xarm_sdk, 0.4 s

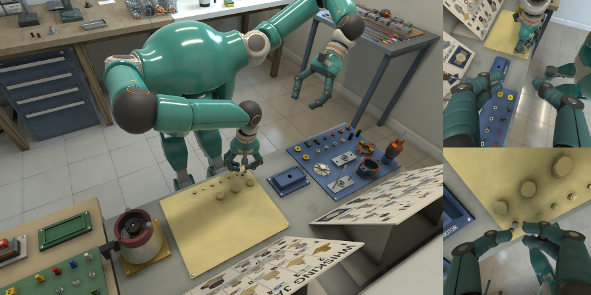R 398 22 36, 0 -1 -100, -48 -88 1, 14, tips 0 -16 130, 12 15 131, -12 15 131. L 378 243 237, 16 -62 -76, -97 -26 1, 50, tips 0 34 146, 12 -33 147, -12 -33 147. Base. Camera 849 -295 709, -61 32 -72, 46 89 1
right.set_servo_cartesian([397.8, 21.9, 36.0, 179.7, -0.4, -28.4])
right.set_gripper_position(96)
right.move_thumb(0.0, -15.9, 129.6)
right.move_index(11.5, 15.4, 130.7)
right.move_middle(-11.5, 15.5, 130.9)
left.set_servo_cartesian([378.1, 242.6, 236.7, 179.4, -40.1, -74.6])
left.set_gripper_position(338)
left.move_thumb(0.0, 34.5, 145.6)
left.move_index(11.5, -32.7, 146.6)
left.move_middle(-11.5, -32.7, 146.6)
base.move(0.0, 0.0, 0.0)

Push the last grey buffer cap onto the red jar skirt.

right.set_servo_cartesian([396.9, 25.6, 29.0, 180.1, 0.1, -28.8])
right.move_thumb(0.0, -15.8, 129.6)
right.move_index(11.5, 16.1, 130.3)
right.move_middle(-11.5, 16.0, 130.8)
left.set_servo_cartesian([378.3, 242.1, 237.2, 179.5, -40.1, -74.6])
left.set_gripper_position(337)
left.move_thumb(0.0, 35.3, 145.2)
left.move_index(11.5, -33.1, 146.0)
left.move_middle(-11.5, -33.1, 146.0)
